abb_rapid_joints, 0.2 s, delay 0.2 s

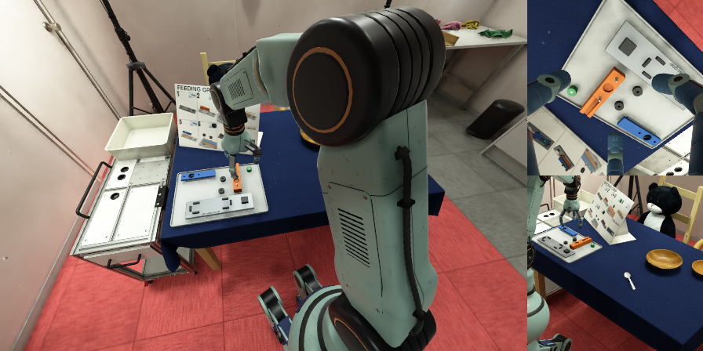R joints -4 15 96 -1 58 -74, 473 32 194, -1 0 -100, 20 98 0, 89, tips 0 -58 147, 43 25 147, -43 25 147. Torso joints 164. Camera 47 173 678, 55 -31 -78, -48 -87 0
MoveAbsJ [-3.9,15.5,95.6,-0.9,58.3,-74.4], vmax, fine, tool0;
g_MoveTo 88.7;
Set_thumb [0.0,-57.6,146.5];
Set_index [43.0,25.0,146.6];
Set_middle [-43.0,25.0,146.6];
Set_torso [164.0];

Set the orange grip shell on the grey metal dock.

MoveAbsJ [-3.3,29.5,83.1,-0.4,56.0,-68.7], vmax, fine, tool0;
g_MoveTo 67.9;
Set_thumb [0.0,-42.6,146.5];
Set_index [35.1,20.0,146.6];
Set_middle [-35.1,20.0,146.6];
